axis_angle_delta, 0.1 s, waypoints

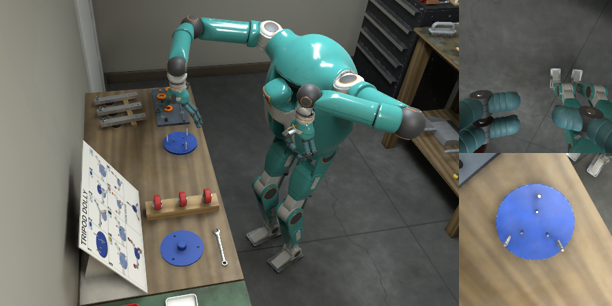R 505 -162 128, 0 1 -100, -60 80 1, 126, tips 0 -88 138, 12 87 139, -12 87 139. L 309 304 212, 0 0 -100, 0 -100 0, 26, tips 0 23 129, 12 -21 131, -12 -21 131. Base. Camera 1161 1081 1187, -45 -61 -66, -83 56 5

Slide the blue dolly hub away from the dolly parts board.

right position: 0.0 0.0 -4.1; rotation: 0.99 -0.08 -0.09 0.6; thumb: 0.0 0.0 0.0; index: 0.0 0.0 0.0; middle: 0.0 0.0 0.0
left position: 0.0 0.0 -0.1; gripper: 2.7; thumb: 0.0 0.1 0.0; index: 0.0 0.1 -0.1; middle: 0.0 0.1 -0.1
